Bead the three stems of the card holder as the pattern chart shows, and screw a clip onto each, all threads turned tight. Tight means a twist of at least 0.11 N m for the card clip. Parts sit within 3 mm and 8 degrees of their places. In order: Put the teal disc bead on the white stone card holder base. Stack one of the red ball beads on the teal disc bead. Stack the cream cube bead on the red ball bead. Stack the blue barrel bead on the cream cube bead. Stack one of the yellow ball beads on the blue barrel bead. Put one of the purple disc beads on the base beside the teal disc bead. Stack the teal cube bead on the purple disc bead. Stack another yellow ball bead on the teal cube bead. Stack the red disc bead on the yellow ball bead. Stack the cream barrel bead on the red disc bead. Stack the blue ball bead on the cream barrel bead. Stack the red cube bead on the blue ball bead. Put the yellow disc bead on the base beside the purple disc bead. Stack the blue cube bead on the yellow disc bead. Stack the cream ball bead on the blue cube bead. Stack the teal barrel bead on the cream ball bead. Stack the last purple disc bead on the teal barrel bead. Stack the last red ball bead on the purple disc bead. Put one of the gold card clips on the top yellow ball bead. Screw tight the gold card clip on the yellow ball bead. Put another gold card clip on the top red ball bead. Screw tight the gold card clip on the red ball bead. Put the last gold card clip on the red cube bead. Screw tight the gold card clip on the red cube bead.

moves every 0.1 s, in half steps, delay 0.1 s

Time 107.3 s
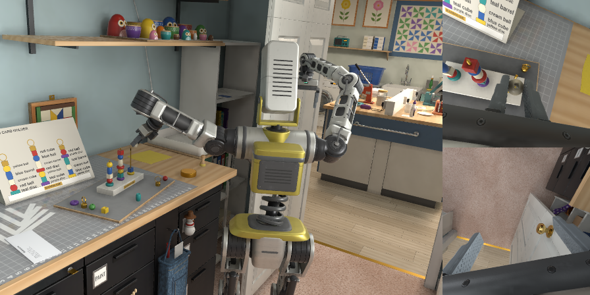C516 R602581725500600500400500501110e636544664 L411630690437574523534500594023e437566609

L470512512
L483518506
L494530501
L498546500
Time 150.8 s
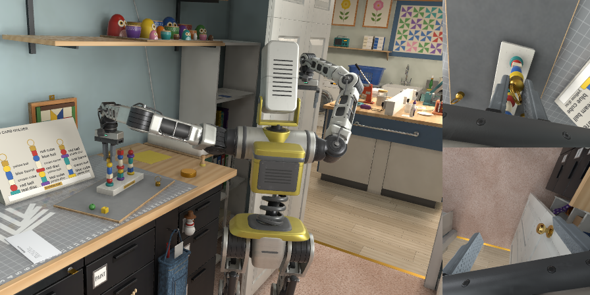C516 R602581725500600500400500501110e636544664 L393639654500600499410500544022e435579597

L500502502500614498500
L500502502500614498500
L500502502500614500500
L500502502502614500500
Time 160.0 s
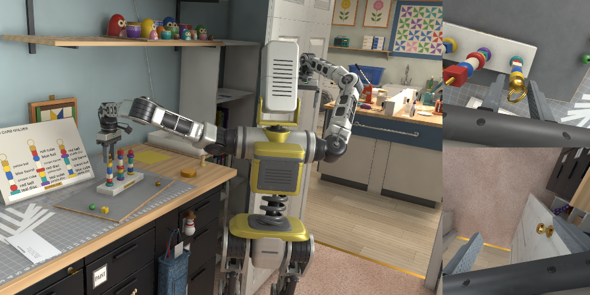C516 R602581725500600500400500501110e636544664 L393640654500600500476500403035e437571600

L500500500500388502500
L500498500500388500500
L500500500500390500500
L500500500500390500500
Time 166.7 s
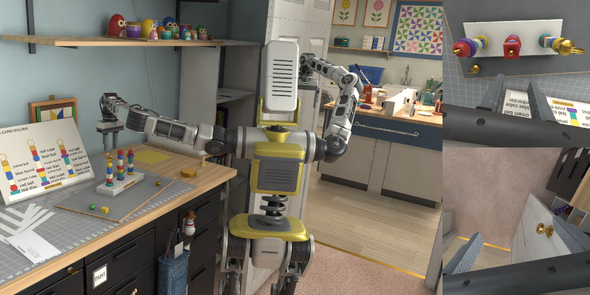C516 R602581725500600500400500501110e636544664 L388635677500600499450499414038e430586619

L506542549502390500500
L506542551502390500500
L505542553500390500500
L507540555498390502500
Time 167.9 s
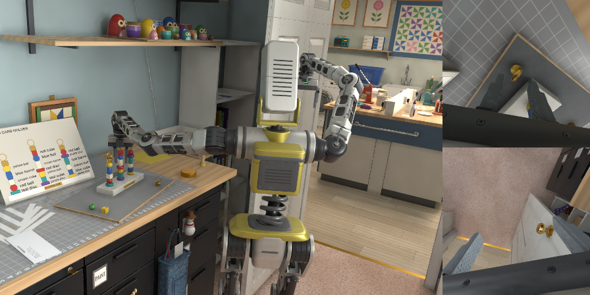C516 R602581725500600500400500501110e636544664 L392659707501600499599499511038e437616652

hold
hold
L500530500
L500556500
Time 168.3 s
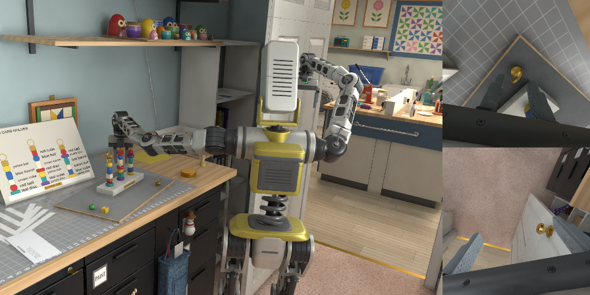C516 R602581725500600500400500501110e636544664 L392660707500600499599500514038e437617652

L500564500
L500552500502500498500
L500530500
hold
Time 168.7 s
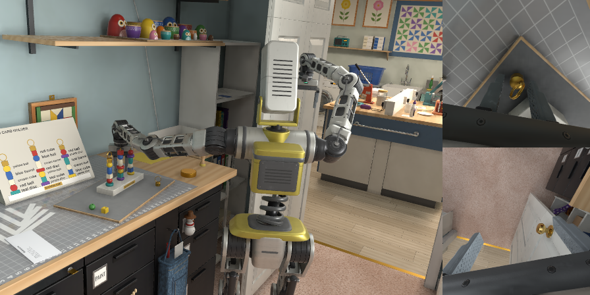C516 R602581725500600500400500501110e636544664 L392670707500600499599500514038e438621652

L500500500
L500500500500500502463
hold
hold
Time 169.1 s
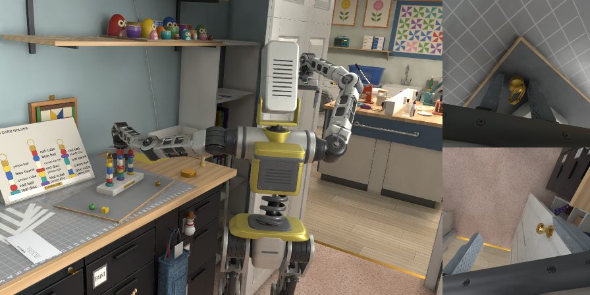C516 R602581725500600500400500501110e636544664 L392673707500600500599500514029e438621652

hold
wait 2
L500468498500502500500
L502432496500504500500
L509400489500510500500
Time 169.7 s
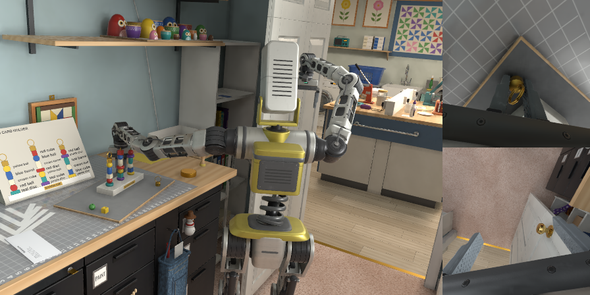C516 R602581725500600500400500501110e636544664 L392672707500600500599500514021e438621651

L516384482500514498500
L519378474500518498500
L524380467500520498500e480458469
L534392456500522500500e471444440
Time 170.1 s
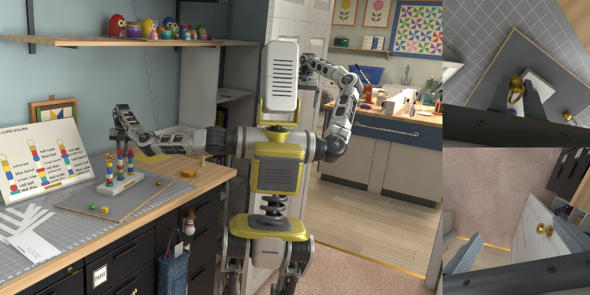C516 R602581725500600500400500501110e636544664 L395647704500600500600500504021e435615647

L544414443498522500500e469434411
L546460437498520498500e475426392
L543502445501516496500
L528514467
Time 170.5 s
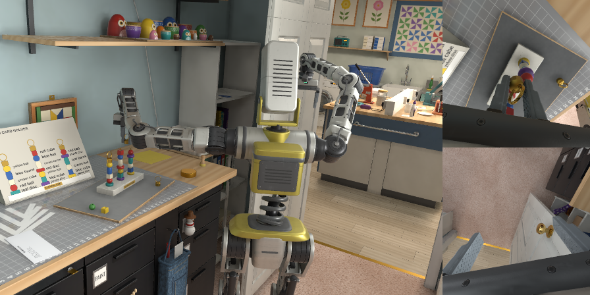C516 R603581725500600500400500501110e636544664 L403630693498600500599502488021e429601631

hold
L502502500
L500502500498500500500
hold
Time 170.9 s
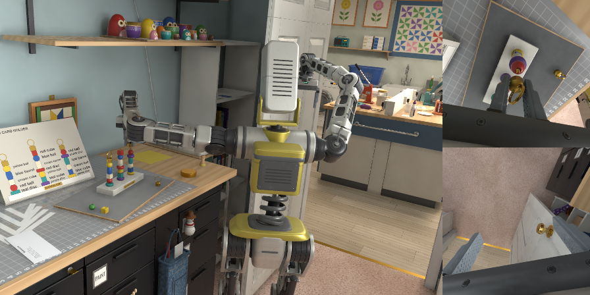C516 R602581725500600500400500501110e636544664 L406632689500600500599500485021e428594622

hold
L501502510500484500500
L504506519500468500500
L504512519500472500500
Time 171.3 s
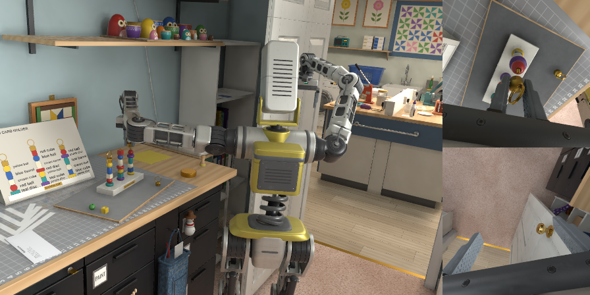C516 R602581725500600500400500501110e636544664 L406632689500600500599500489021e428595623

L501516510500484500500
L499516504502492500500
L500514500
L500508498
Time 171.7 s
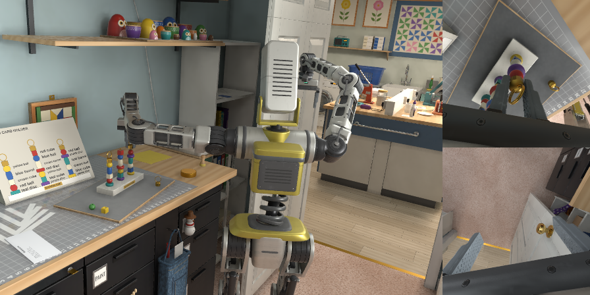C516 R602581725500600500400500501110e636544664 L407635692500600500600500504021e428597625

L500504500
hold
hold
L500502500500546500500
L500502500500594500500
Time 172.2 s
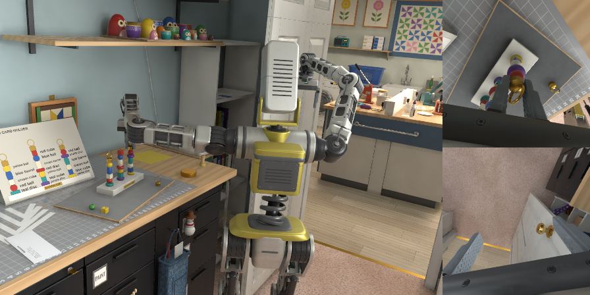C516 R603581725500600500400500501110e636544664 L407636692500600500600500504021e428596624

L500502500500614500500
L500502500500614500500
L500502500500614500500
L500502500500614500500
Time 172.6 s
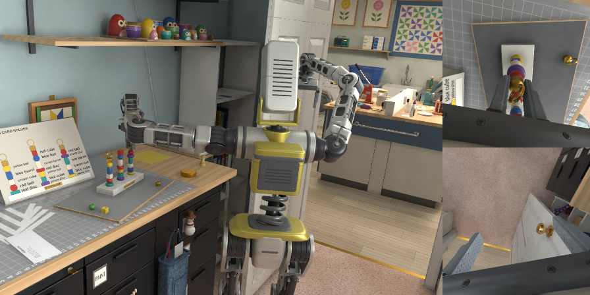C516 R603581725500600500400500501110e636544664 L407636692500600500583500444021e428596624

L500502500500614500500
L500502500500614500500
L500502500500614500500
L500502500500614500500
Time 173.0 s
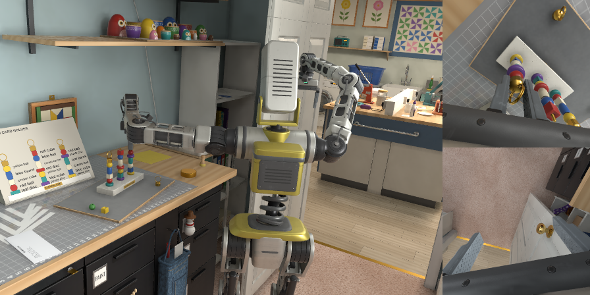C516 R602581725500600500400500501110e636544664 L407636692500600500514500401021e428596624

L500502500500614500500
L500502502500614500500
L500502502500616500500
L500502502500616500500
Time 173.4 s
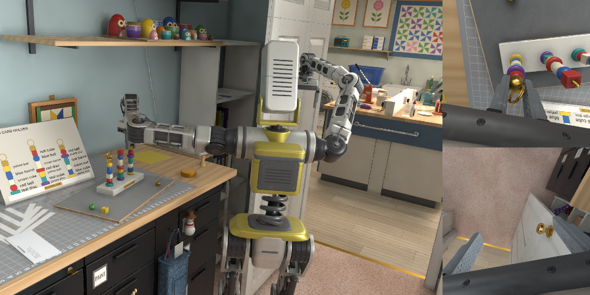C516 R602581725500600500400500501110e636544664 L407636692500600500428500430021e428596624

L500502500500614500500
L500502500500614500500
L500502500500614500500
L500502502500614500500
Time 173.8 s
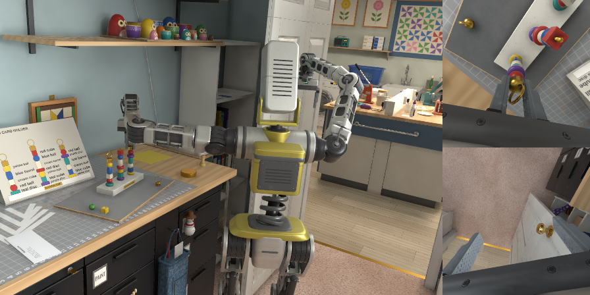C516 R602581725500600500400500501110e636544664 L407636691500600500400500507021e428596624

L500502502500614500500
L500502502500614500500
L500502500500614500500
L500502500500614500500
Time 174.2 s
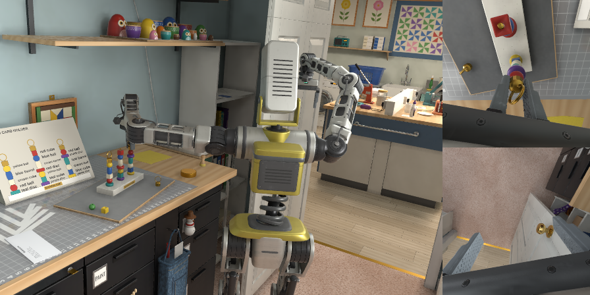C516 R602581725500600500400500501110e636544664 L407636692500600500438500578021e428596624

L500502500500614500500
L500502500500614500500
L500502500500614500500
L500502500500614500500
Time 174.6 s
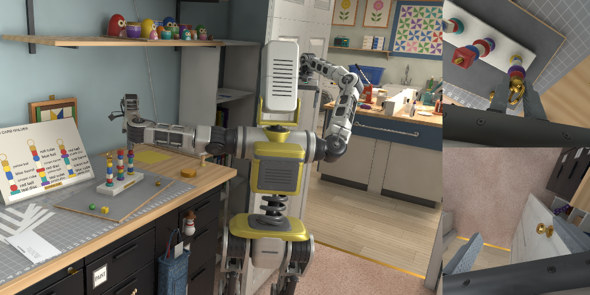C516 R603581725500600500400500501110e636544664 L407636692500600500516500599021e428596624

L500502500500614500500
L500502500500608500514
L500502500500568500500
L500502500500526500500
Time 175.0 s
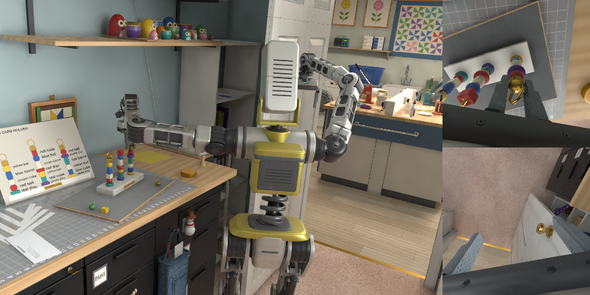C516 R602581725500600500400500501110e636544664 L407636692500600500583500555035e428596624

hold
L500500500500492500500
L498498500500452500500
L500498500500412500500
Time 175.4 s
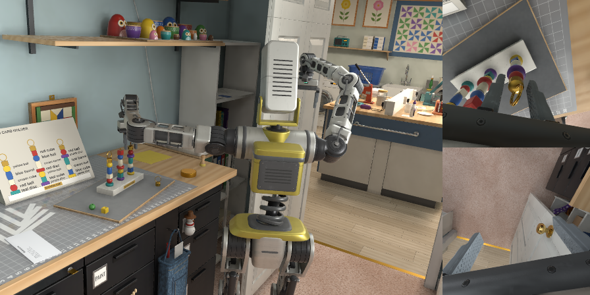C516 R602581725500600500400500501110e636544664 L407636692500600500588500547035e428596624

L500500500500390500500
L500500500500386500500
L500500500500386500500
L500500500500386500500
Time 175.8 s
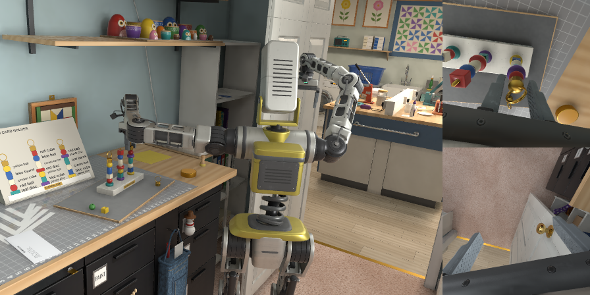C516 R602581725500600500400500501110e636544664 L407636692500600500535500594035e428596624

L500500500500386500500
L500500500500386500500
L500500500500386500500
L500500500500386500500
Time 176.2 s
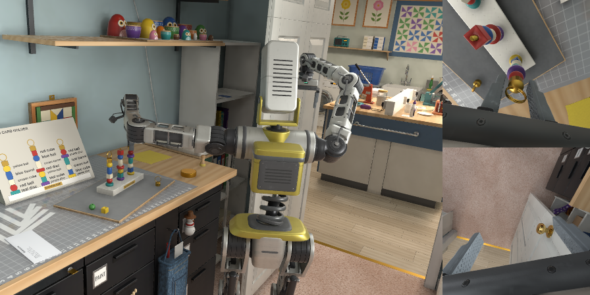C516 R602581725500600500400500501110e636544664 L407636692500600500454500589035e428596624

L500500500500386500500
L500500500500386500500
L500500500500386498500
L500500500500386498500
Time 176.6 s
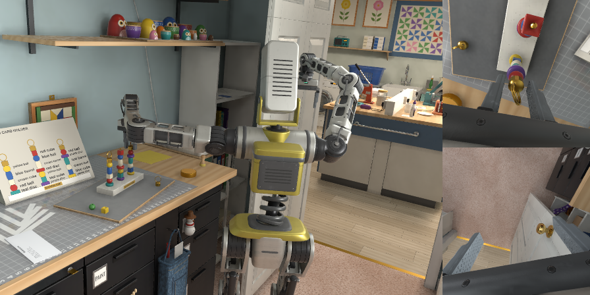C516 R602581725500600500400500501110e636544664 L407636692500600500407500535035e428596624

L500500500500386500500
L500500500498386500500
L500500500500386500500
L500500500500386500500
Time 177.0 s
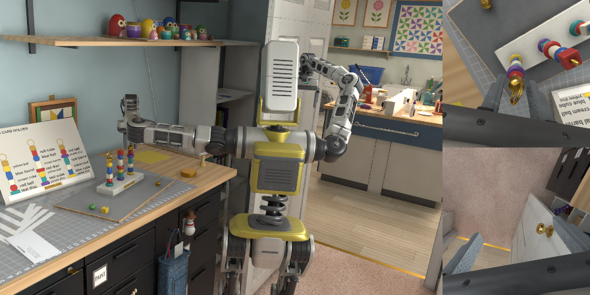C516 R602581725500600500400500501110e636544664 L407636692500600500416500446035e428596625

L500500500500386500500
L500500500500386500500
L500502500500386500500
L500500500500386500500
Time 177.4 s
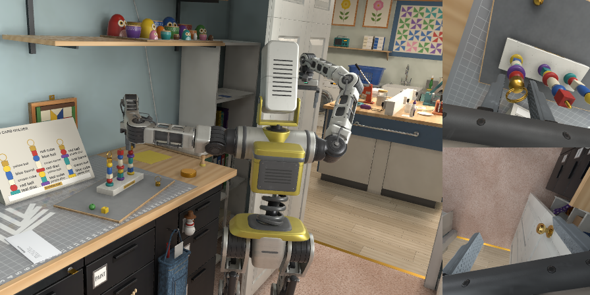C516 R602581725500600500400500501110e636544664 L407636692500600500484500401035e428596624

L500500500500386500500
L500500500500384500500
L500500500500384500500
L500500500500386500500
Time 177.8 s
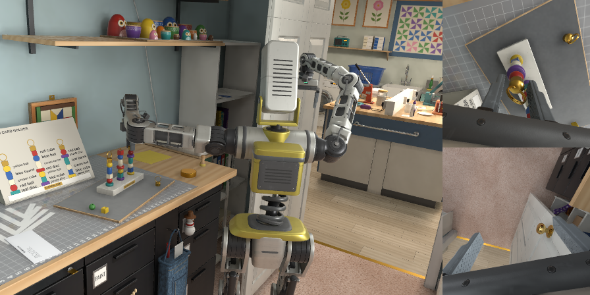C516 R602581725500600500400500501110e636544664 L407636692500600500563500422035e428596624

L500500500500386500500
L500500500500394500500
L500500500500432500500
hold
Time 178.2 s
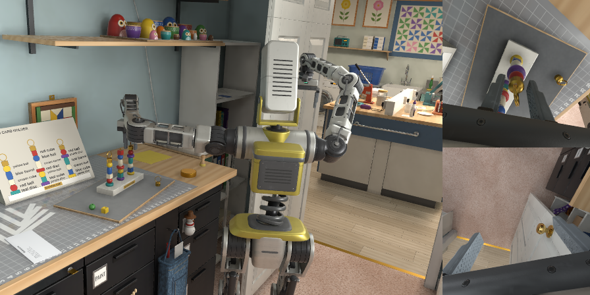C516 R602581725500600500400500501110e636544664 L407636692500600500600500493035e428596624

hold
L500500500500500500483
hold
hold
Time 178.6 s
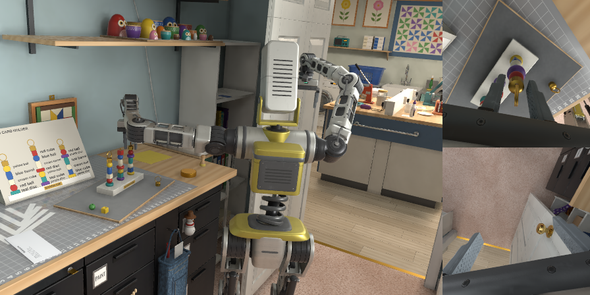C516 R602581725500600500400500501110e636544664 L407636692500600500600500504034e428596624

hold
L500500500500500500495
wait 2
L500500500500548500500
L500500500500594500500
L500500500500612500500
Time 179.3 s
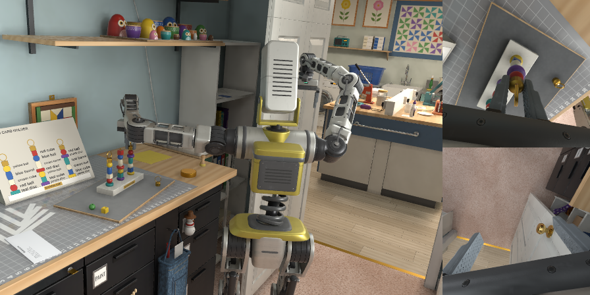C516 R602581725500600500400500501110e636544664 L407636692500600500598500481022e428596624

L500500500500612500500
L500500500500614500500
L500500500500614500500
L498500500500614500500
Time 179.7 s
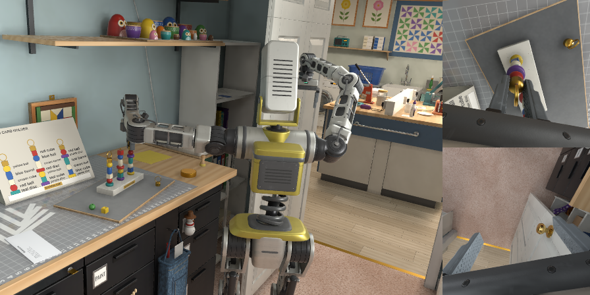C516 R602581725500600500400500501110e636544664 L407636692500600500553500415022e428596624

L498500500500614500500
L498500500500614500500
L498500500500614500500
L500500502500614500500
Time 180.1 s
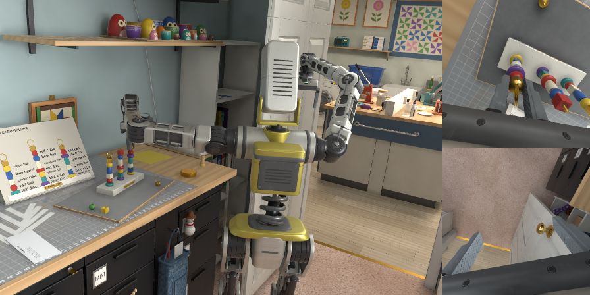C516 R603581725500600500400500501110e636544664 L407636692500600500472500404022e428596624

L500500502500614500500
L500500502500614500500
L500500502500614500500
L500500502500616498500
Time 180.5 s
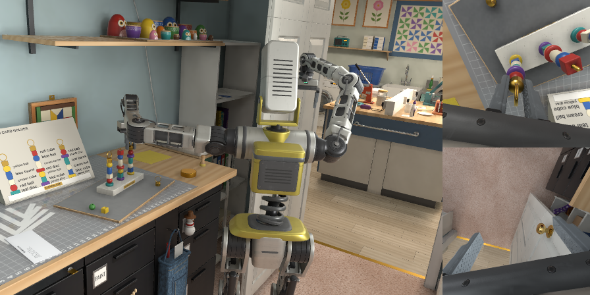C516 R602580725500600500400500501110e636544664 L407636691500600500410500456022e428596624

L500500502500616498500
L500500502502614500500
L500500502502614500500
L500500502500614500500
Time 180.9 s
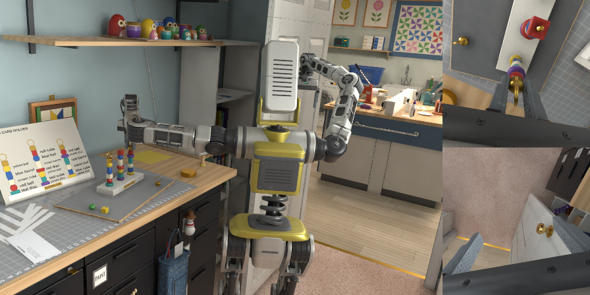C516 R602580725500600500400500501110e636544664 L407636691500600500407500537022e428596624

L500500502500614500500
L500500502500614498500
L500500502500614498500
L500500500500614500500
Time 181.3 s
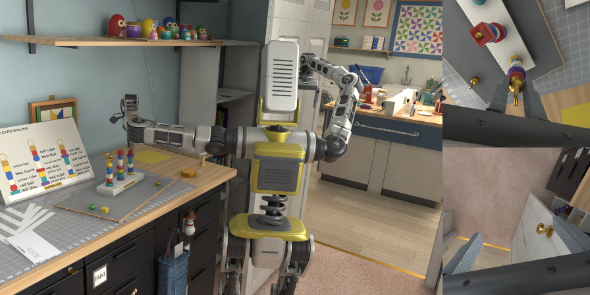C516 R602581725500600500400500501110e636544664 L407636692500600500456500590022e428596624

L500500500502614500500
L500500500500614500500
L500500500500614500500e498506502
L500500500500616500500
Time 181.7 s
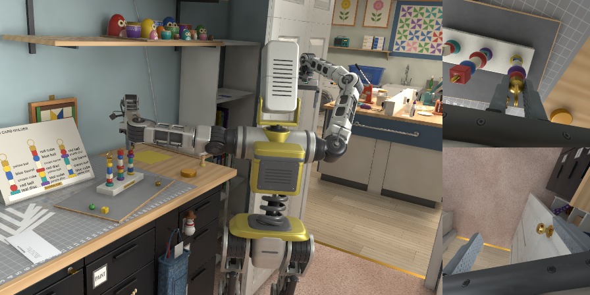C516 R602581725500600500400500501110e636544664 L407637692500600500546500589022e428596624

L500500500500608500513
L500500500500568498500
hold
L500500500500504500500
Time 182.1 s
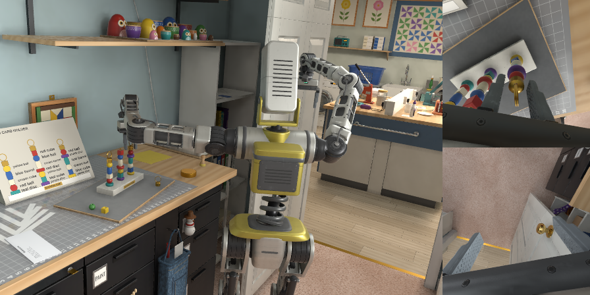C516 R602581725500600500400500501110e636544664 L407637692500600500588500547035e428596624

L500500500500492500500
L500500500500454500500
L500500502500412500500
L500500500500390502500
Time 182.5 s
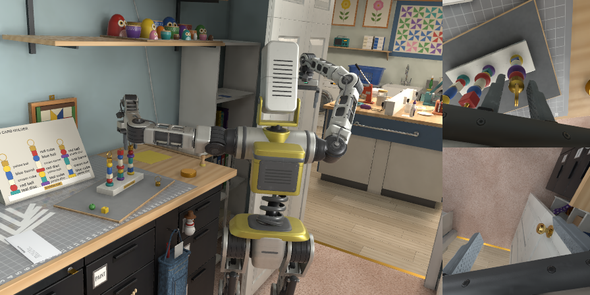C516 R602581725500600500400500501110e636544664 L407637692500600500577500564035e428597625

L500500500500386500500
L500500500500386500500
L500500500500386500500
L500500500500386500500
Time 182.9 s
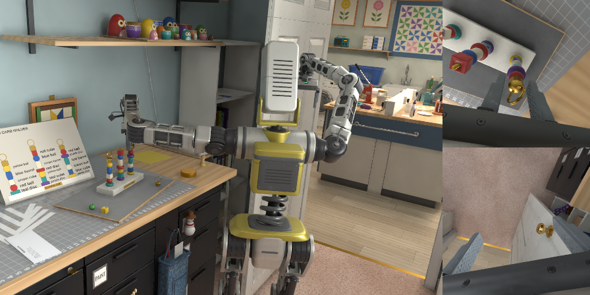C516 R602581725500600500400500501110e636544664 L407637692500600500505500600035e428596624

L500500500500386500500
L500500500498386500500
L500500500498386500500
L500500500500386500500
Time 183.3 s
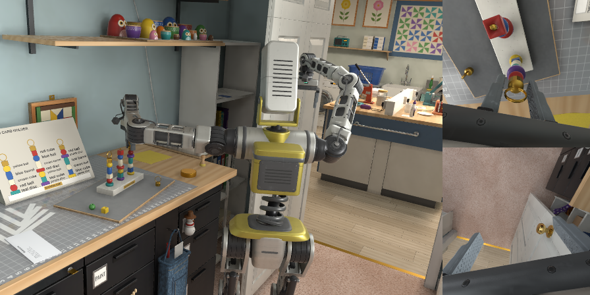C516 R602581725500600500400500501110e636544664 L407636692500600500429500570035e428597625

L500500500500386500500
L500500500500386500500
L500500500500384500500
L500500500500386500500
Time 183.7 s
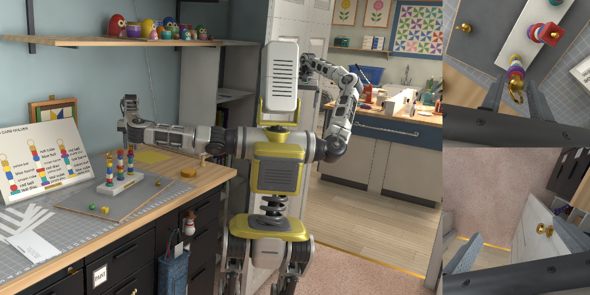C516 R602581725500600500400500501110e636544664 L407636692500600500400500495035e428597625

L500500500500386500500
L500500500500386500500
L500500500500386500500
L500500500500386500500
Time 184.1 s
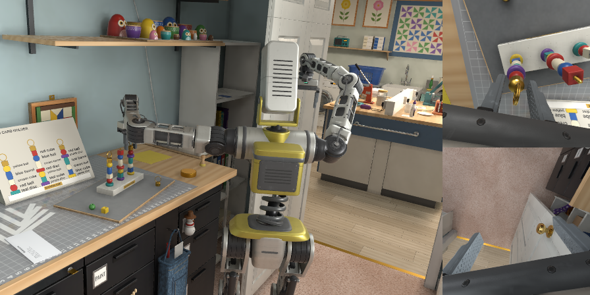C516 R602581725500600500400500501110e636544664 L407637692500600500437500422035e428596624

L500500500500386500500
L500500500500386500500
L500500500500386500500
L500500500500386500500
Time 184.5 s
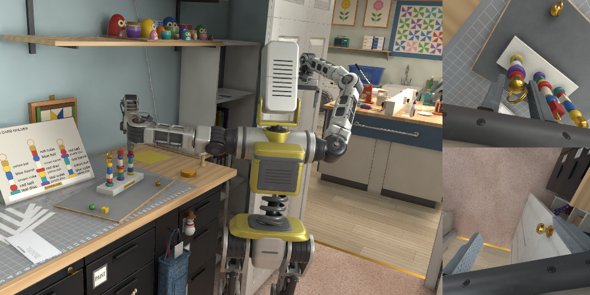C516 R602581725500600500400500501110e636544664 L407637692500600500505500400035e428596624

L500500500500386500500
L500500500500386500500
L500500500500386500500
L500500500500386500500
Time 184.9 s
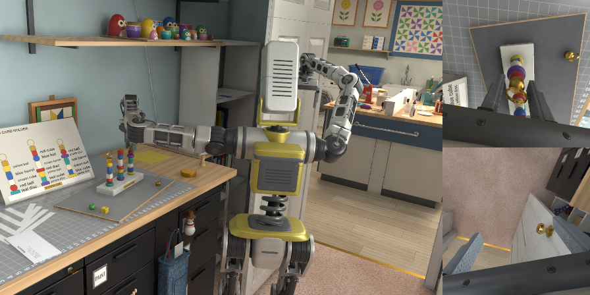C516 R602581725500600500400500501110e636544664 L407637692500600500584500445035e428596624

L500498500500392500500
L500498500500432500500
L500500500500474500500
hold
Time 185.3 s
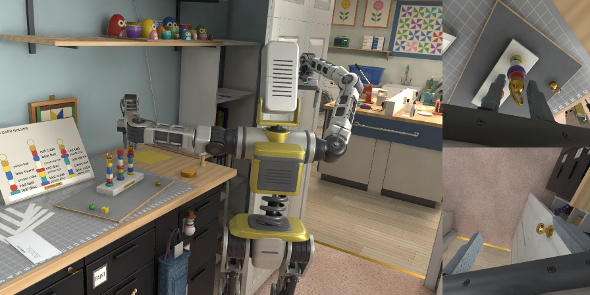C516 R602581725500600500400500501110e636544664 L407636692500600500600500503035e428596624

L500500500500500500483
hold
L500500500
hold
